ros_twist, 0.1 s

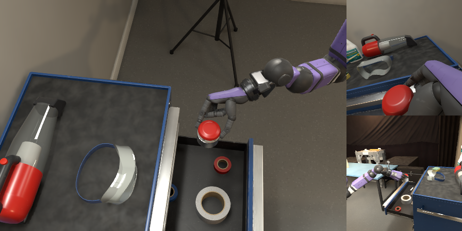R 392 305 1023, 26 78 -56, 95 -31 1, 31, tips 15 10 123, 16 80 123, 7 32 70, -8 29 64, -17 31 56. Camera 434 792 1848, 6 -53 -85, -99 -12 0

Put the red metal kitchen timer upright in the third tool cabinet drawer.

twist: {linear: {x: -0.044, y: 0.019, z: -0.224}, angular: {x: 0.00, y: 0.00, z: -0.20}}
gripper: {position: 0.016}
thumb: {thumb_x: 0.000, thumb_y: 0.000, thumb_z: 0.000}
index: {index_x: 0.000, index_y: 0.000, index_z: 0.000}
middle: {middle_x: 0.000, middle_y: 0.000, middle_z: 0.000}
ring: {ring_x: 0.000, ring_y: 0.000, ring_z: 0.000}
little: {little_x: 0.000, little_y: 0.000, little_z: 0.000}
